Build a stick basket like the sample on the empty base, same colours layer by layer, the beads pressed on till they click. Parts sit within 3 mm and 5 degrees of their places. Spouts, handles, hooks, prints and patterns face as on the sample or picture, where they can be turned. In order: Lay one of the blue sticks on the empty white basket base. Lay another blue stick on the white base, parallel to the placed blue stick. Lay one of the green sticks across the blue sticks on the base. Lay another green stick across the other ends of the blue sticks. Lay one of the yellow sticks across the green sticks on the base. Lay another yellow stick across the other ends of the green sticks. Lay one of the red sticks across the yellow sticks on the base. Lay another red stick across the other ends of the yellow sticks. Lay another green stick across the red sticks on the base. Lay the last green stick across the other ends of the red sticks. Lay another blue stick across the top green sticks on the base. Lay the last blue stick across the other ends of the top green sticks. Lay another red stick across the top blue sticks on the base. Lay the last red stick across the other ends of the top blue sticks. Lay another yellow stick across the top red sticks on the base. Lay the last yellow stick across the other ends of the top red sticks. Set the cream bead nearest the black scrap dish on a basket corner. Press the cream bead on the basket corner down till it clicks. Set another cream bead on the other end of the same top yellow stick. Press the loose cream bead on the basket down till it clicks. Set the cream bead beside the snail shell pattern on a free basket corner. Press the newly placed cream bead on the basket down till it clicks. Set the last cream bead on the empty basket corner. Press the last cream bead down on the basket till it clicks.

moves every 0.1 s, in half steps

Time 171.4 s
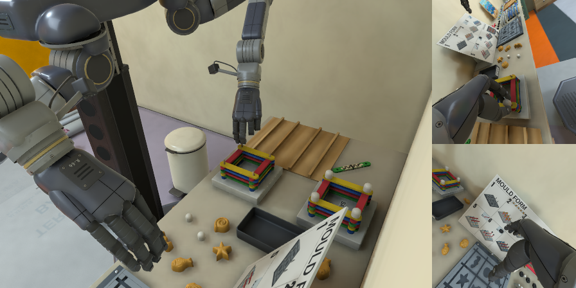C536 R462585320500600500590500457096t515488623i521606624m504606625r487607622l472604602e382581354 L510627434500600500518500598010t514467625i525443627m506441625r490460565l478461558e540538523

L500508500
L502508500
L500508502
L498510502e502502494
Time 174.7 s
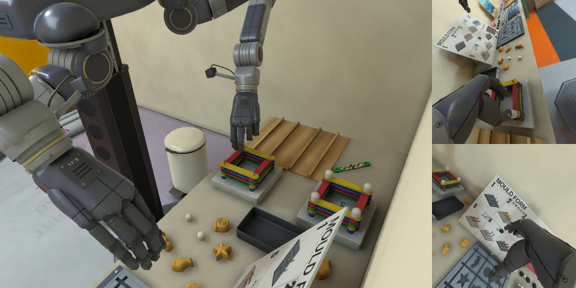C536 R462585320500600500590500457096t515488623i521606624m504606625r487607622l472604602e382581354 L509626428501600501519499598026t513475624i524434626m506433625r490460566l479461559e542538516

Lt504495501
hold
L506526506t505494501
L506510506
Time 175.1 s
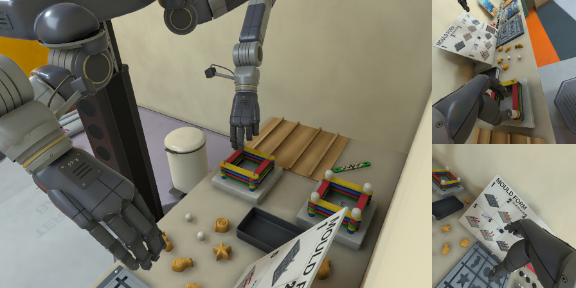C536 R462585320500600500590500457096t515488623i521606624m504606625r487607622l472604602e382581354 L509626428501600502519498598025t513474624i524434626m506433625r490460566l479461559e542538516

L505494508t506494500e495494518
L506492523t505495500e491490533
L503500538t501499500e491496543
L501520532t498502500e498512528
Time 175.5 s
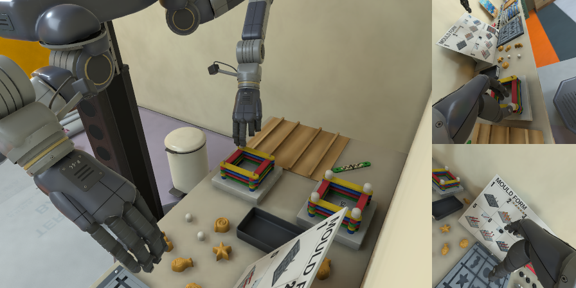C536 R462585320500600500590500457096t515488623i521606624m504606625r487607622l472604602e382581354 L510626433500600500518500598020t518469625i524434626m506433625r490460566l479461559e540536521

L499534514t497504500
L500524504
hold
hold
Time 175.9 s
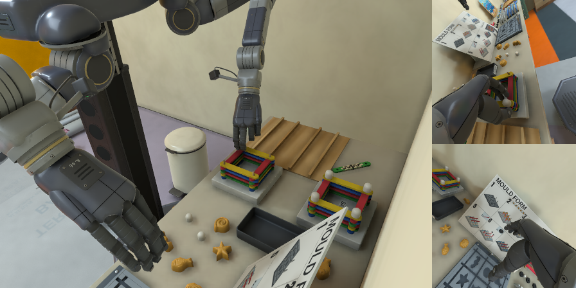C536 R462585320500600500590500457096t515488623i521606624m504606625r487607622l472604602e382581354 L510631434500600500518500598024t515473625i524434626m506433625r490460566l479461559e541540522

L498500502
Lt500494500i500506500m500504500
Lm500505500
Lt500494500i500507500m500505500
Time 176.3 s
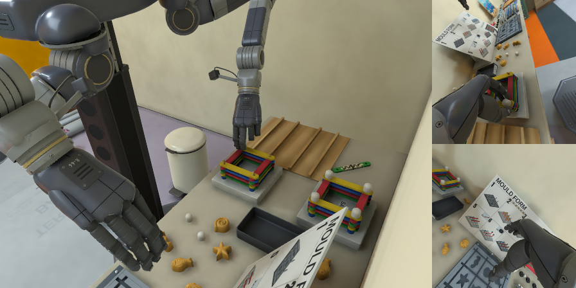C536 R462585320500600500590500457096t515488623i521606624m504606625r487607622l472604602e382581354 L510631434500600500518500598015t515468625i524439626m506437625r490460566l479461559e541540522

Lt500494500i500507500m500505500
Lt500499500i500507500m500505500
Li499502499m500505500
Lt500496499i499503499m500501500
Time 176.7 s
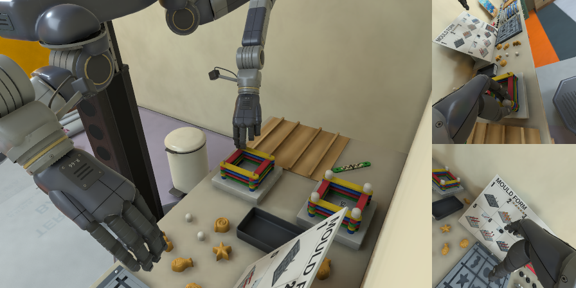C536 R462585320500600500590500457096t515488623i521606624m504606625r487607622l472604602e382581354 L510630434500600500518500598011t515468625i525443627m506441626r490460566l479461559e541540522

Lm500500499r500500499
Ll500500499
L500496502
L500494502
L500492502
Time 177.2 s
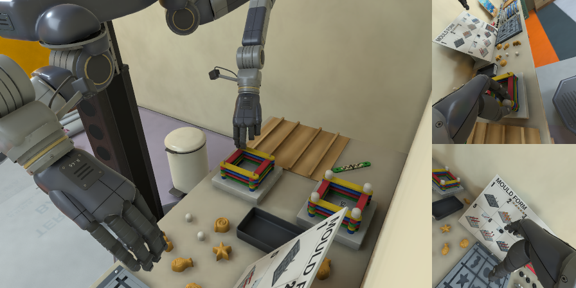C536 R462585320500600500590500457096t515488623i521606624m504606625r487607622l472604602e382581354 L510630434500600500518500598011t515467625i524442627m507440626r490460565l479461558e541540522

L498490502
hold
hold
hold
Lt500498499i500502499m500501499
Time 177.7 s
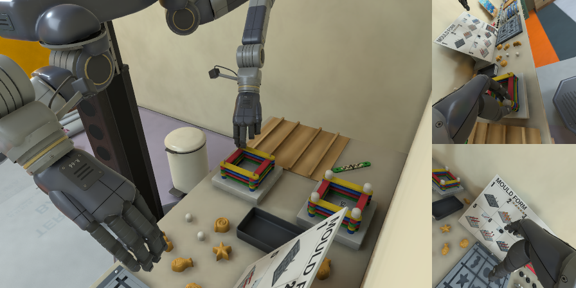C536 R462585320500600500590500457096t515488623i521606624m504606625r487607622l472604602e382581354 L510629434500600500518500598011t515467625i524442627m507439626r490460565l478461558e541539522

Lt500501500i500501500m500501500
Lt500502500i500498500m500499500
Lt500502500i500497500m500496500
Lt500503500i500495500m500495500
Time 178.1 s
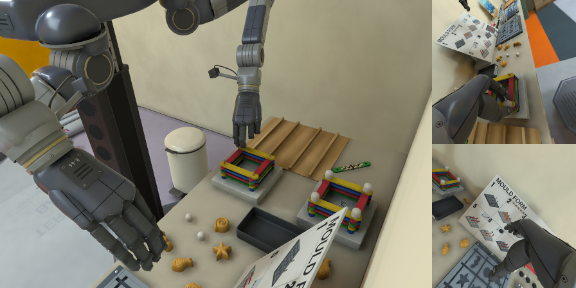C536 R462585320500600500590500457096t515488623i521606624m504606625r487607622l472604602e382581354 L510629434500600500518500598014t515469625i525441627m507438626r490460565l478461558e541539522

Lt500506500i499490500m500492500
Lt500505499i499492499m500495500r500500501l500500501
Li499495499m500498500
Lt500501499i500499499
